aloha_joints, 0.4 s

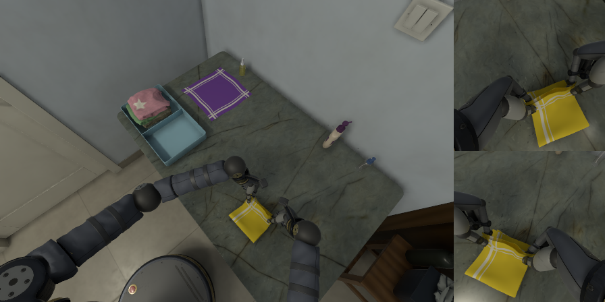R joints 81 13 -89 46 96 -65 38, 660 -40 51, -47 34 -81, 87 6 -48, 0, tips 15 37 125, 16 52 126, 6 45 63, -10 43 56, -22 42 51. L joints 61 12 -43 56 54 -85 43, 653 70 51, -43 -40 -81, -87 -5 49, 0, tips 15 -37 125, 16 -52 126, 7 -45 64, -10 -42 57, -22 -42 51. Torso joints 601. Base. Camera 469 -21 876, 27 35 -90, 76 -65 -2
[1.062, 0.216, -0.755, 0.983, 0.941, -1.476, 0.749, 0.00, 0.015, -0.037, 0.125, 0.016, -0.052, 0.126, 0.007, -0.045, 0.064, -0.010, -0.042, 0.057, -0.022, -0.042, 0.051, 1.406, 0.227, -1.561, 0.806, 1.669, -1.142, 0.672, 0.00, 0.015, 0.037, 0.125, 0.016, 0.052, 0.126, 0.006, 0.045, 0.063, -0.010, 0.043, 0.056, -0.022, 0.042, 0.051, 0.601, 0.000, 0.000, 0.000]

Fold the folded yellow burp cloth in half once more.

[1.099, 0.160, -0.756, 0.809, 0.952, -1.454, 0.685, 0.00, 0.016, -0.050, 0.121, 0.018, -0.041, 0.122, 0.007, -0.045, 0.063, -0.010, -0.043, 0.057, -0.021, -0.041, 0.052, 1.377, 0.096, -1.531, 0.527, 1.714, -1.209, 0.521, 0.00, 0.017, 0.058, 0.117, 0.020, 0.033, 0.118, 0.006, 0.044, 0.063, -0.010, 0.043, 0.056, -0.021, 0.041, 0.051, 0.601, 0.000, 0.000, 0.000]
